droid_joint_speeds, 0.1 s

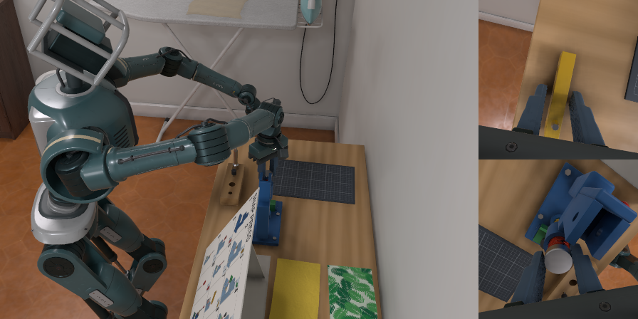R joints 106 9 -117 71 -66 73 -66, 530 -29 190, 0 1 -100, -86 -51 -1, 31. L joints 71 49 -95 63 -92 42 0, 611 374 20, 40 -11 -91, -25 -97 1, 29. Torso joints 388. Base. Camera 297 -1214 1173, 10 79 -61, 99 -12 1

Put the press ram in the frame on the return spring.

[-0.02, 0.00, 0.00, -0.01, 0.00, -0.01, -0.01, 0.62, -0.01, -0.02, 0.01, -0.04, 0.02, 0.00, -0.02, 1.00, 0.000, 0.000, 0.000, 0.00]
